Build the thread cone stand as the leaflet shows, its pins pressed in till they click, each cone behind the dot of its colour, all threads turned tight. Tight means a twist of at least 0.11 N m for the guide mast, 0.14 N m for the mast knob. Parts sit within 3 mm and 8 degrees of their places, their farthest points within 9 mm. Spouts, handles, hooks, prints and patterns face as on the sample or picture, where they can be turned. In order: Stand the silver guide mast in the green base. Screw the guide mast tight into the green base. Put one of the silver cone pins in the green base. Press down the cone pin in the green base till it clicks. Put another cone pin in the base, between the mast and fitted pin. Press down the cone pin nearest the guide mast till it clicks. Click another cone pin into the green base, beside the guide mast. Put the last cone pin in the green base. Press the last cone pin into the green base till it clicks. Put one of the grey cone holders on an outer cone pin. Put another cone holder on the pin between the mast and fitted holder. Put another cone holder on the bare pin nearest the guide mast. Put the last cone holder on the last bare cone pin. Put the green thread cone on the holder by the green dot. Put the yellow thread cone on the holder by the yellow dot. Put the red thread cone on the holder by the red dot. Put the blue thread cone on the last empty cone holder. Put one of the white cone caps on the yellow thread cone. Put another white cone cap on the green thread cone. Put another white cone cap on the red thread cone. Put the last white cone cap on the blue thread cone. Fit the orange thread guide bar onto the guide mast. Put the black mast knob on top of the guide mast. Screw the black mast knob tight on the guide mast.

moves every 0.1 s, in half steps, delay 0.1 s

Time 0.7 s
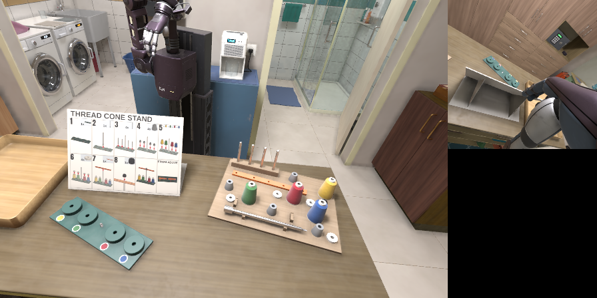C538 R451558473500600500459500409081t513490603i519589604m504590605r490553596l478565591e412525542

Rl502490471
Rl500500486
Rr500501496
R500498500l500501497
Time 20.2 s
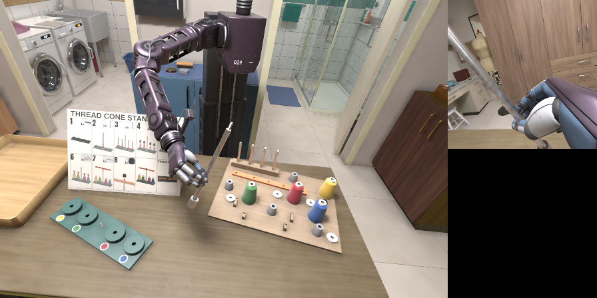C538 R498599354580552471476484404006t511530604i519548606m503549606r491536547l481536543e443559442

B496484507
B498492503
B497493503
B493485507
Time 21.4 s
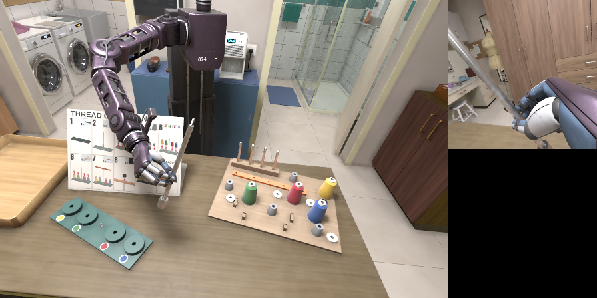C538 R477599354583552482489484402006t511530604i519548606m503549606r491536547l481536543e412559434

B478451523
B481458519
B485467515
B490477511
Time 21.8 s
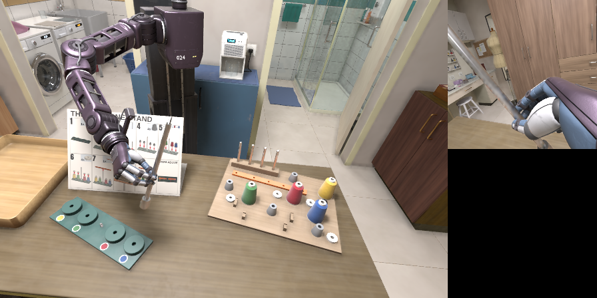C538 R466599353584552487495484401006t511530604i519548606m503549606r491536547l481536543e396559429

B495488506
B497494503
Rt503521491i499487494 B493492505
B486482509
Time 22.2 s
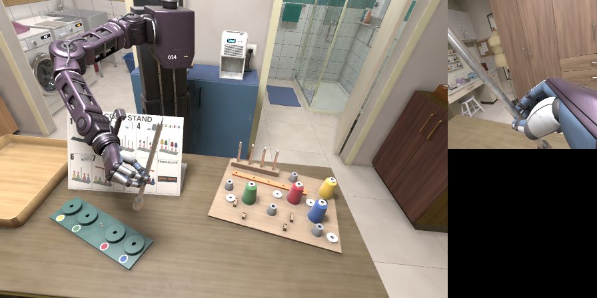C538 R463599353584552489497484401006t511530604i519548606m503549606r491536547l481536543e391559427

B478470513
Ri497489496m501488494 B472460517
B469454521
B465449524
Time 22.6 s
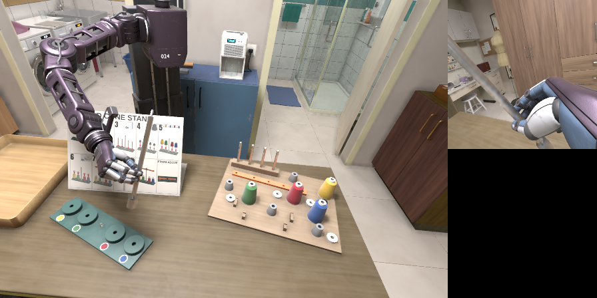C538 R456599355585552492501484401005t511530604i521546605m504549606r491536547l481536543e380559427

R507508483503498500500 B463447525
Rt504523491i498489495 B463448524
R498504486 B464450523
B466453522
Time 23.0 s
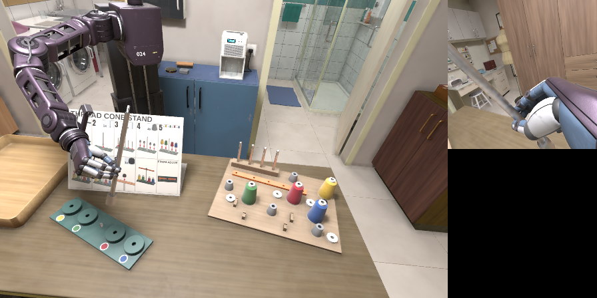C538 R442599358585552499509484402005t511530604i520546605m506549606r491536547l481536543e362558424

B471460519
Rt505524490i497491496 B478469514
B484478510
B491488506
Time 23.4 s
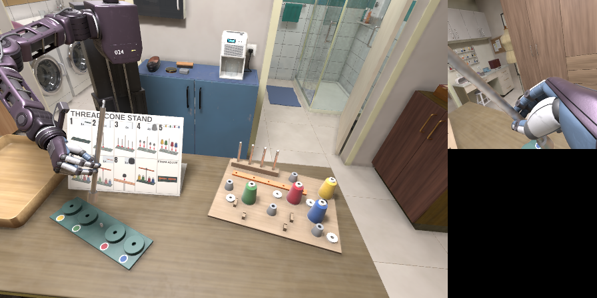C538 R429599360585552504514484402005t511529604i521546605m506549606r491536547l481536543e347558421

hold
hold
Rt506523490i497489495
hold
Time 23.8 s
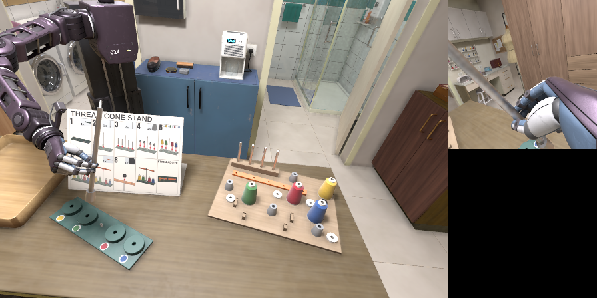C538 R429599360585552505515484402006t511529604i520546605m506549606r491536547l481536543e345558420

hold
hold
hold
hold
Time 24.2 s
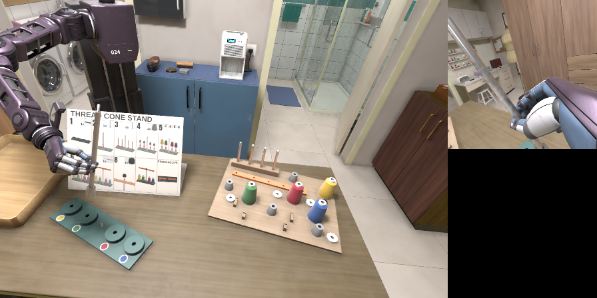C538 R428599360585552505515484402006t514530604i519548605m506548605r491536547l481536543e345558420

hold
hold
hold
R498514486t502523490e476514506
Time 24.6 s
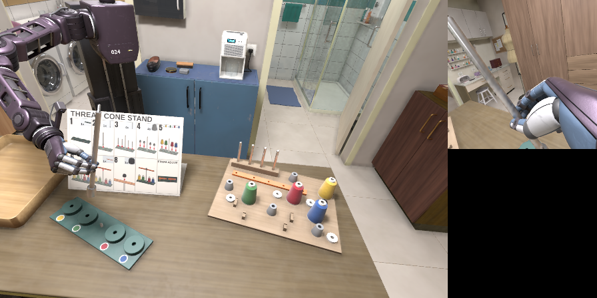C538 R429599360585552505515484402006t514530604i519548605m506548605r491536547l481536543e345558420

R500528484e476528506
R500544484e477546504
R500556484e477556504
R500564484e478562506
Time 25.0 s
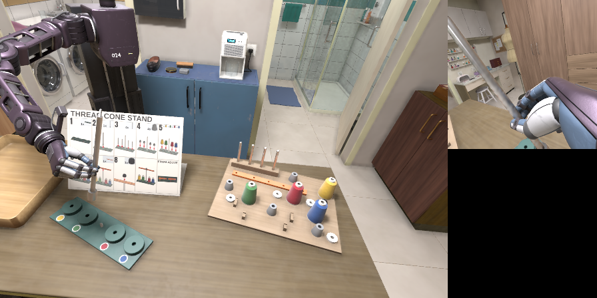C538 R428603360585552505515484402006t513530604i519548605m506548605r491536547l481536543e344563420

R501566486e480564507
R500554484e478554506
R500550484e478550506
R498548486e479548503
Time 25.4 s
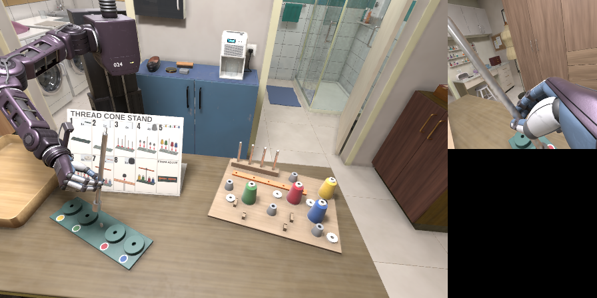C538 R428615360585552505515485402006t513530604i519548605m506548605r491536547l481536543e345574421

R498544486e477544504
R500528484e476530506
Re478516506
R501504486e478506506
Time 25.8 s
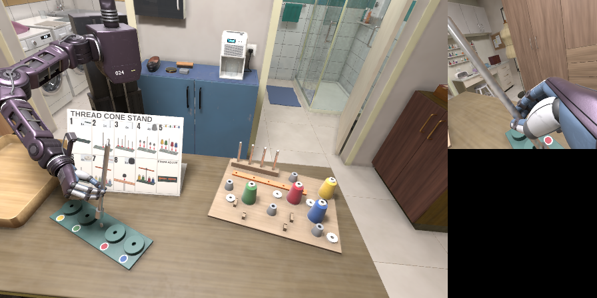C538 R428622360585552505515485402005t513530604i519548605m506548605r491536547l481536543e344582420

R499504487
hold
hold
R494500484503498495500
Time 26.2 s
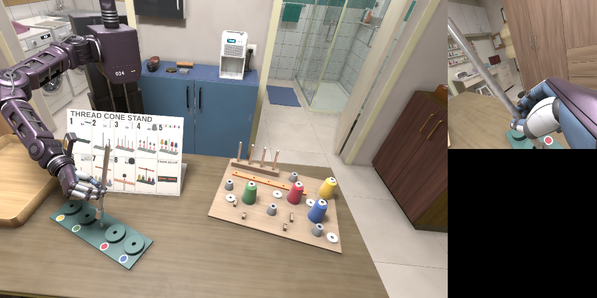C538 R428622360585552505515484402006t513530604i519548605m506548605r491536547l481536543e344582421

R486494481505496488500
R476498479508498479500t501523490i499488495
R470508478510498475500
R469522477510502472500
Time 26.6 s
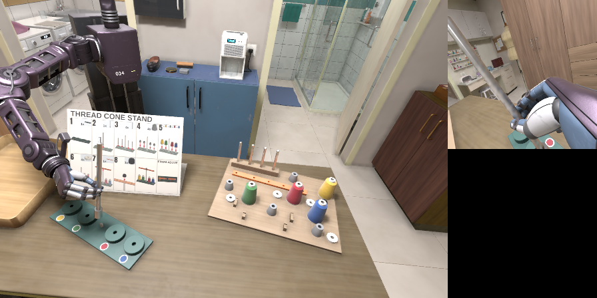C538 R426620359589545508516486402005t513530604i519547605m506548605r491536547l481536543e344581420

R473532479512504471500
R478540482510506475500i497490496
R485542484508506479500
R492530485
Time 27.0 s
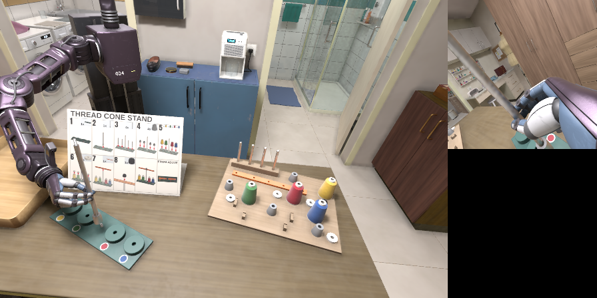C538 R421624357596527509512490401005t512530604i521547605m506549606r491536547l481536543e344588422

R498518489502504496500
hold
Rt504522490
hold
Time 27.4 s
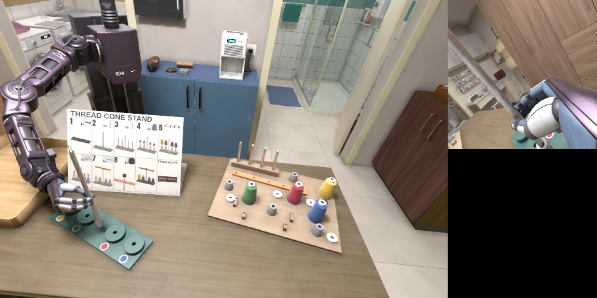C538 R420627357597522507509491401005t512530604i520547605m506549606r491536547l481536543e345592422

hold
hold
R501506489
hold
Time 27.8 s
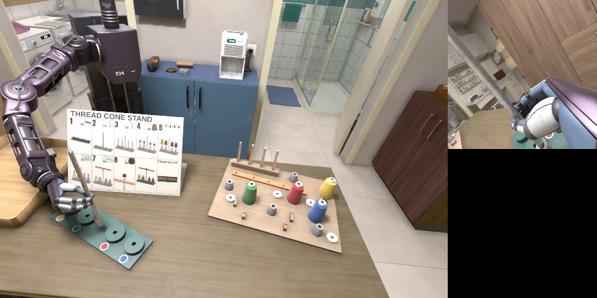C538 R420627357597522507509491401005t512530604i520547605m506549606r491536547l481536543e345592422

hold
hold
R501512486512498508500
R502516485520498514500
R501514486516500512500
